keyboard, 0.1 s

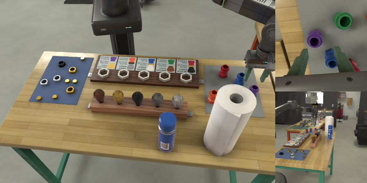R 403 692 616, -1 100 0, -99 -1 14, 50. Camera 1566, -5 77 64, 100 6 0

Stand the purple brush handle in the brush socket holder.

-
